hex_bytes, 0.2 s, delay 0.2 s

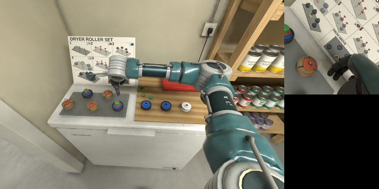R -132 441 462, 0 100 0, -31 0 95, 47, tips 15 16 124, 23 79 126, 6 78 125, -10 40 66, -21 39 59. Base. Head -26 46. Camera 552, 0 72 69, 100 0 0

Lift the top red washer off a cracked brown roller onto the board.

A6885D7FE80080080089B8007E38018007F38008077ED7FF80080080080480080C800800800800800
